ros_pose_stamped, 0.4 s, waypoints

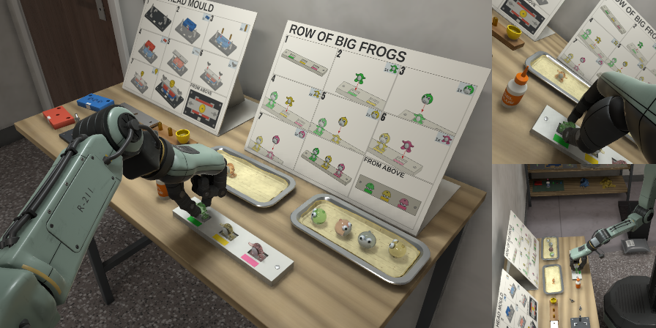R 500 290 44, 11 0 -99, 99 11 10, 2, tips 20 41 148, 22 70 150, 8 54 76, -14 52 67. Camera 197 -237 551, 50 65 -57, 77 -63 -3
pose: {position: {x: 0.5002, y: 0.2902, z: 0.0436}, orientation: {x: 0.667, y: 0.743, z: 0.034, w: 0.040}}
gripper: {position: 0.0017}
thumb: {thumb_x: 0.0198, thumb_y: 0.0411, thumb_z: 0.1484}
index: {index_x: 0.0220, index_y: 0.0700, index_z: 0.1501}
middle: {middle_x: 0.0082, middle_y: 0.0537, middle_z: 0.0764}
ring: {ring_x: -0.0142, ring_y: 0.0521, ring_z: 0.0672}

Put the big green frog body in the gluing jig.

pose: {position: {x: 0.5001, y: 0.2898, z: 0.0346}, orientation: {x: 0.676, y: 0.735, z: 0.034, w: 0.041}}
gripper: {position: 0.0000}
thumb: {thumb_x: 0.0208, thumb_y: 0.0516, thumb_z: 0.1455}
index: {index_x: 0.0227, index_y: 0.0607, index_z: 0.1472}
middle: {middle_x: 0.0082, middle_y: 0.0537, middle_z: 0.0762}
ring: {ring_x: -0.0143, ring_y: 0.0522, ring_z: 0.0672}
